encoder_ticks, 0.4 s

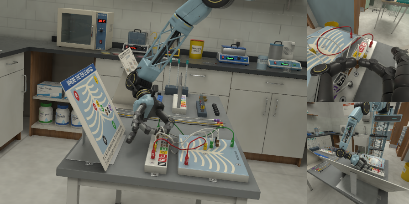R joints 28 96 0 53 -138 -85 112, 680 -121 876, -20 87 -45, 97 23 2, 3, tips 0 -15 158, 30 96 175, 0 11 161, -30 102 174. Torso joints 828. Camera 908 1137 1298, -15 -96 -24, -99 13 9
2370,3137,2050,2656,481,1081,3320,3,0,-15,158,30,96,175,0,11,161,-30,102,174,828

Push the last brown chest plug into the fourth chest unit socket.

2369,3168,2045,2616,485,1074,3324,0,0,2,146,30,95,176,0,-17,140,-30,108,170,828
